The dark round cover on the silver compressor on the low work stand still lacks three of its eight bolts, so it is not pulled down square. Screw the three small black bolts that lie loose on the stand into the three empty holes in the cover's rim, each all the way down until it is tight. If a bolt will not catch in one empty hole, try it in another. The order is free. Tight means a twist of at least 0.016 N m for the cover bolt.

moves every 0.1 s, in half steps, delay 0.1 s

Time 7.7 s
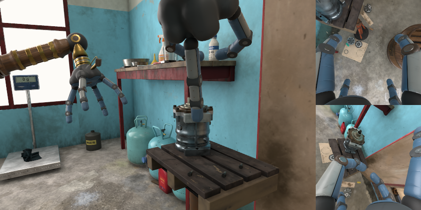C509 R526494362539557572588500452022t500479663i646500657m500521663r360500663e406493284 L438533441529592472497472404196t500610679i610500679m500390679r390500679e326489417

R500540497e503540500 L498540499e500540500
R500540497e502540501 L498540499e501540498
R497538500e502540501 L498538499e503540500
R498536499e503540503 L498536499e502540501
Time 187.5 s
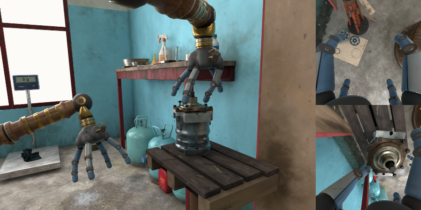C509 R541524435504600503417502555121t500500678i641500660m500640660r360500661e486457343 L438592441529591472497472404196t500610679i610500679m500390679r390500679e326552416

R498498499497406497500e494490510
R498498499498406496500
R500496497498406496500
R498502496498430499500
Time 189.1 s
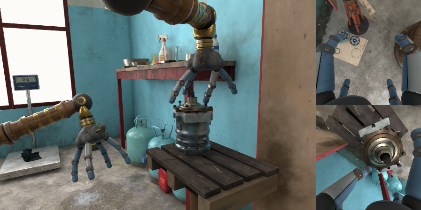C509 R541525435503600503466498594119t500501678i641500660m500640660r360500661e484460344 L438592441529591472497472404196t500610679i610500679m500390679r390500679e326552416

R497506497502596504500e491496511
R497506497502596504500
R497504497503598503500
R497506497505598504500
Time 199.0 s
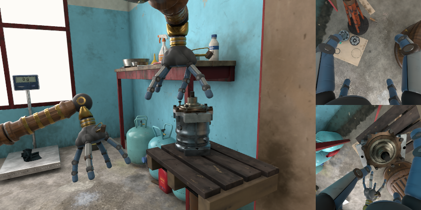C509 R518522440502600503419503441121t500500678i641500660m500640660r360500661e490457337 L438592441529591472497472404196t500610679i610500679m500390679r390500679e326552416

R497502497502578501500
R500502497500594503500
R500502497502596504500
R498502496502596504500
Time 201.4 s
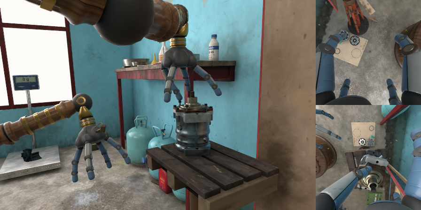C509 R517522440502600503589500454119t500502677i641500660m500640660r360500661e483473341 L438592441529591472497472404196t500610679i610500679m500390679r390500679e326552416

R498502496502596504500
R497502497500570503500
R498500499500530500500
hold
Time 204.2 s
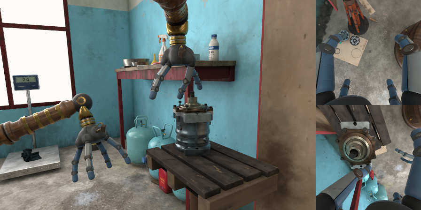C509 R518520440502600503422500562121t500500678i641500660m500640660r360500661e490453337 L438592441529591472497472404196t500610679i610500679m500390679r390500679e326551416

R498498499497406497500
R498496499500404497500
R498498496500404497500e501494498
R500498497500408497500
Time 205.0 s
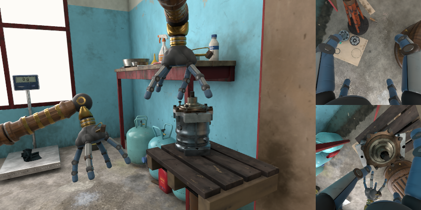C509 R518522440502600502419503441121t500500678i641500660m500640660r360500661e490452337 L438592441529591472497472404196t500610679i610500679m500390679r390500679e326552416

R497504497502566501500e497504500
R497504497503590503500
R498504499503596503500
R497504497502598504500e496506505
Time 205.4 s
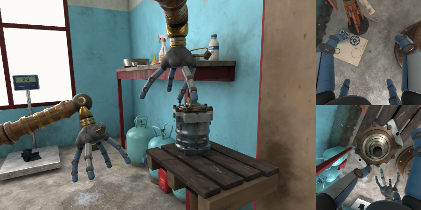C509 R518522440502600503403503477120t500501678i641500660m500640660r360500661e490453337 L438592441529591472497472404196t500610679i610500679m500390679r390500679e326552416

R497504497502598504500
R500504497500598503500
R498504496500598503500e494512508
R497504497503596503500
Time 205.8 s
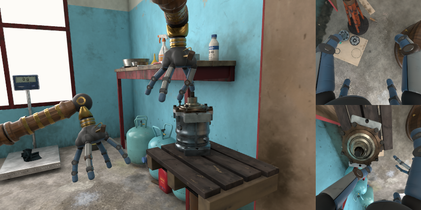C509 R518522440502600502418500557119t500502678i641500660m500640660r360500661e490454337 L438592441529591472497472404196t500610679i610500679m500390679r390500679e326552416

R497504497503596503500e499504502
R497504497502598504500
R497504497502598504500
R497504497502594504500
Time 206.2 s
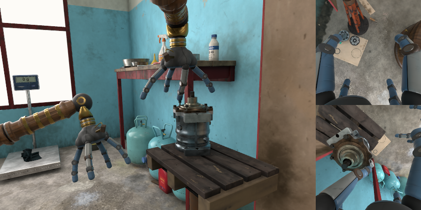C509 R518522440502600503477498597118t500502677i641500660m500640660r360500661e490455337 L438592441529591472497472404196t500610679i610500679m500390679r390500679e326552416

R497504497500592503500e495500506
R498502499500590503500
R498502499503592503500e498504506
R500502497503596503500
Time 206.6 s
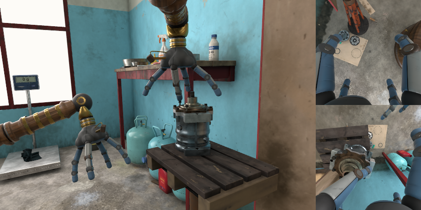C509 R518522440502600502537497593118t500502677i641500660m500640660r360500661e489455337 L438592441529591472497472404196t500610679i610500679m500390679r390500679e326552416

R498502496503596503500e499508504
R497504497502596504500
R498502499502598504500e495508506
R500502497503598503500
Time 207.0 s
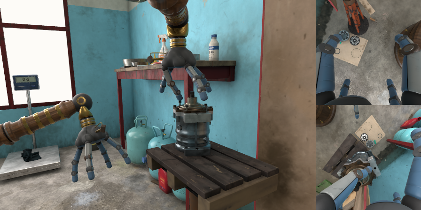C509 R517522440501600503593498537117t500503677i641500660m500640660r360500661e490457337 L438592441529591472497472404196t500610679i610500679m500390679r390500679e326552416

R498502496502596501500
R497502497500596503500e493506505
R497502497502598504500
R498502496503598503500
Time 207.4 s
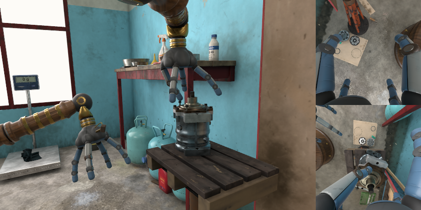C509 R518522440502600502597499474117t500503677i641500660m500640660r360500661e489458337 L438592441529591472497472404196t500610679i610500679m500390679r390500679e326552416

R498502496503596503500e497512503
R498502499503590503500
R498502499502556501500
R497502497500520500500
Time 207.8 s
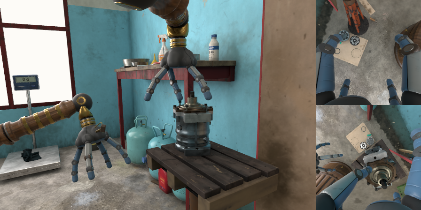C509 R518522440502600503551502414117t500503677i641500660m500640660r360500661e489460337 L438592441529591472497472404196t500610679i610500679m500390679r390500679e326552416

hold
hold
hold
R500496497
R500490497500494500500e500484506
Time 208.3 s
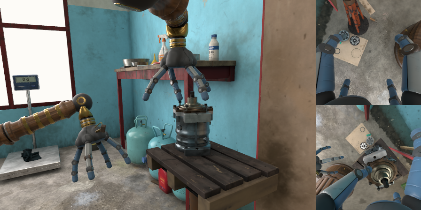C509 R517522440502600503549502413118t500503677i641500660m500640660r360500661e489460337 L438592441529591472497472404196t500610679i610500679m500390679r390500679e326552416

R498490499500460500500e502476504
R500492497498424499500e499484504
R500496497498408499500e497490503
R497498497500404497500
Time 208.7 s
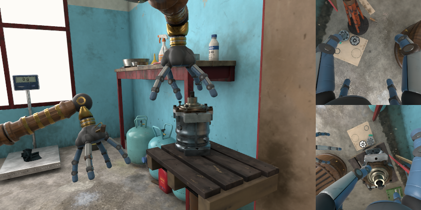C509 R518521440502600503578500438120t500500678i641500660m500640660r360500661e489457337 L438592441529591472497472404196t500610679i610500679m500390679r390500679e326552416

R498498496500404497500
R500498497497406497500
R500498497497406497500e495490509
R498498499500404497500
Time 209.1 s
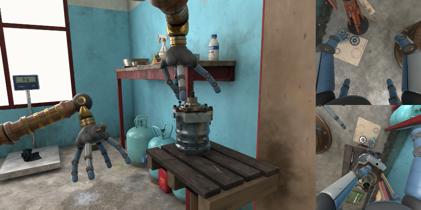C509 R517521440502600502600498506121t500500678i641500660m500640660r360500661e490456337 L438592441529591472497472404196t500610679i610500679m500390679r390500679e326552416

R500496497500404497500
R498498499497406497500e494494508
R498498499498406496500
R498498499500406497500
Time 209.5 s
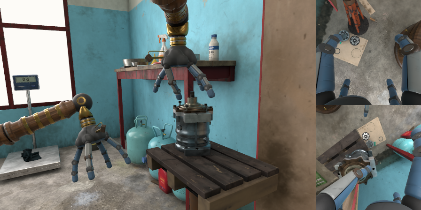C509 R517521440502600502570497572121t500500678i641500660m500640660r360500661e490454337 L438592441529591472497472404196t500610679i610500679m500390679r390500679e326552416

R500498497498406499500e496496505
R500498497497406497500
R500498497498404496500e498492506
R497500497500404497500
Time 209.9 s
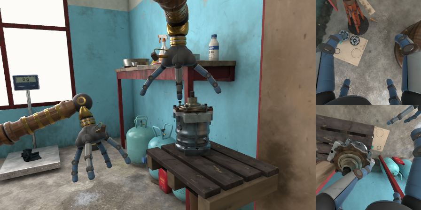C509 R518521440502600502513497599121t500500678i641500660m500640660r360500661e490453337 L438592441529591472497472404196t500610679i610500679m500390679r390500679e326552416

R500496497500406497500
R500496497498406496500e498494506
R500498497498406496500
R498498499498406499500
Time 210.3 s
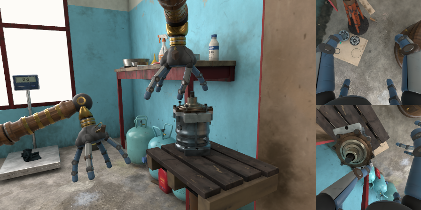C509 R517521440502600503443499582121t500500678i641500660m500640660r360500661e490452337 L438592441529592472497472404196t500610679i610500679m500390679r390500679e326552416

R500498497498406499500e496494507
R500498497498406496500
R500496497498406496500
R497500497500408497500
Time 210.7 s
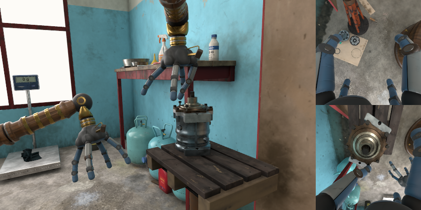C509 R518521440502600502401502515121t500500678i641500660m500640660r360500661e490451337 L438592441529591472497472404196t500610679i610500679m500390679r390500679e326552416

R498498499500410497500e499496502
R500498497500410497500
R500500497498428499500
R500510497498464499500
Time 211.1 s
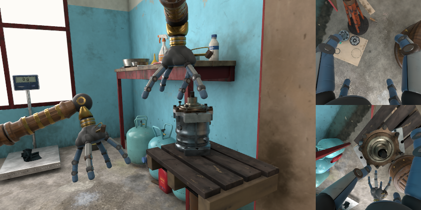C509 R517521440502600503414503449121t500500678i641500660m500640660r360500661e491450336 L438592441529591472497472404196t500610679i610500679m500390679r390500679e326552416

R498512499500508500500
R497506497502554501500e497504500
R497506497502584501500
R497506497503594503500
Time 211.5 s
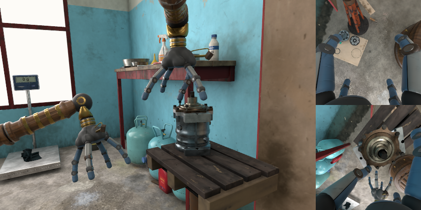C509 R518522440502600503407503464120t500501678i641500660m500640660r360500661e490451337 L438592441529591472497472404196t500610679i610500679m500390679r390500679e326552416

R497504497502594504500e496506505
R498504496502594504500
R500504497500596503500
R500504497502598504500
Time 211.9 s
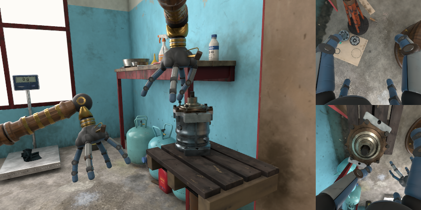C509 R517522440502600503403501525119t500502677i641500660m500640660r360500661e490452337 L438592441529591472497472404196t500610679i610500679m500390679r390500679e326552416

R497504497503598503500e498508506
R497504497502596501500
R497504497500596503500e494508508
R497504497502596504500
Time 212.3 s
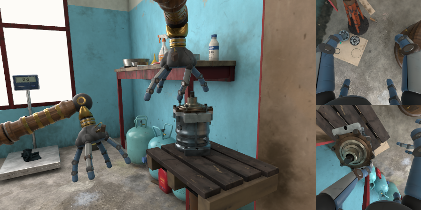C509 R518522440502600502453499588118t500502677i641500660m500640660r360500661e490453337 L438592441529591472497472404196t500610679i610500679m500390679r390500679e326551416

R497504497503596503500e499506502
R497504497503598503500
R498504499502598504500
R498504499502596504500e494510508
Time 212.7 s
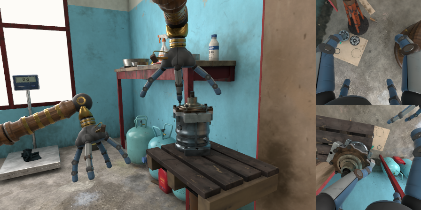C509 R518522440502600503524497597118t500503677i641500660m500640660r360500661e490454337 L438592441529591472497472404196t500610679i610500679m500390679r390500679e326552416

R497504497502596504500
R498504499503598503500e497508503
R498502499503598503500
R498502496502596504500
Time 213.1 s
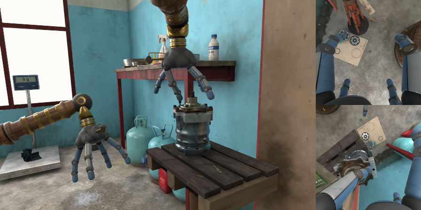C509 R518523440502600503583497556118t500503677i641500660m500640660r360500661e490455337 L438592441529591472497472404196t500610679i610500679m500390679r390500679e326552416

R498502496502594504500e498502506
R498502499502592501500e498494506
R500502497502590501500
R497502497502592504500e496506505
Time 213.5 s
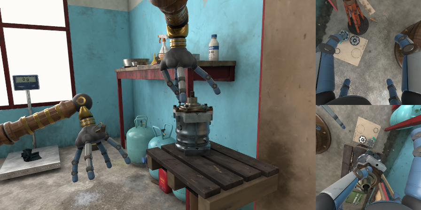C509 R518523440502600503599498489117t500503677i641500660m500640660r360500661e490455337 L438592441529591472497472404196t500610679i610500679m500390679r390500679e326552416

R498502496502596504500
R498502496503598503500
R497502497502598501500e496508505
R497504497502572501500
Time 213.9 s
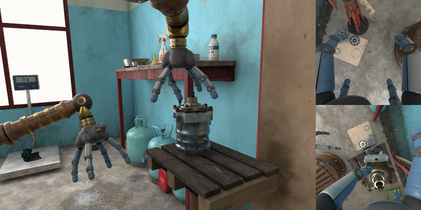C509 R518523440502600503567501426117t500503677i641500660m500640660r360500661e490457337 L438592441529591472497472404196t500610679i610500679m500390679r390500679e326552416

R498504499502532501500
hold
hold
R497496497
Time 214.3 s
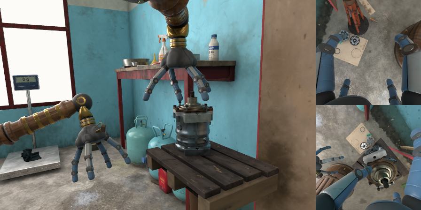C509 R518523440502600503548502412117t500503677i641500660m500640660r360500661e490457337 L438592441529591472497472404196t500610679i610500679m500390679r390500679e326552416

R497490497500494500500
R498490499498460499500
R500492497500424497500e499492507
R498496499500408497500e499490504
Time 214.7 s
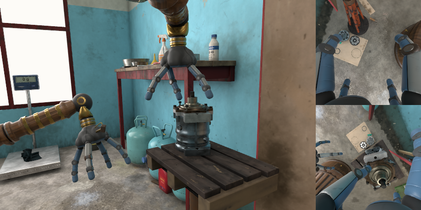C509 R517521440502600503566501425120t500500678i641500660m500640660r360500661e490457337 L438592441529591472497472404196t500610679i610500679m500390679r390500679e326552416

R500498497500404497500
R500498497498404496500
R500498497497404497500e495492509
R498498499497406497500
